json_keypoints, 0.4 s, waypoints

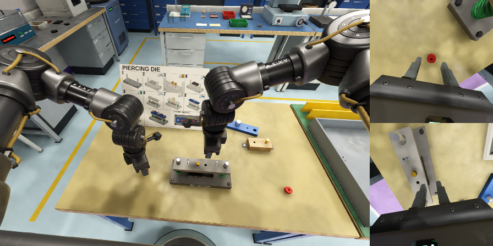R 432 -57 128, 1 0 -100, 100 0 1, 26. L 389 191 53, 0 0 -100, -87 -50 0, 50. Base. Camera 128 7 630, 66 5 -75, 8 -100 0
{"right": {"points": [431.4, -57.0, 247.9, 409.4, -56.6, 127.7, 455.0, -56.5, 128.0]}, "left": {"points": [388.9, 190.9, 173.5, 358.6, 173.8, 53.4, 419.1, 208.9, 53.5]}, "base": [0.0, 0.0, 0.000]}

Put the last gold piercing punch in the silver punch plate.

{"right": {"points": [514.8, -198.3, 227.9, 486.0, -198.3, 107.9, 543.6, -198.2, 107.9]}, "left": {"points": [389.4, 190.3, 173.2, 358.9, 173.4, 53.2, 419.5, 208.4, 53.3]}}
